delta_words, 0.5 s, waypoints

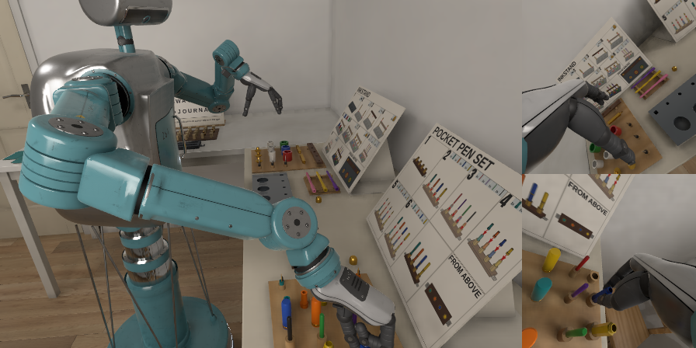R 123 438 350, 3 100 -2, 88 -4 -47, 2, tips 15 35 125, 15 61 126, 6 44 74. L -14 267 1148, 0 100 0, -100 0 -3, 96, tips 15 12 123, 21 -106 124, 4 -106 125. Base. Camera 492, -3 40 92, 100 7 0

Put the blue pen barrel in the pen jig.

R up 29 away 2 close 2t501509496i501493497m500500495 L right 0 B500500500
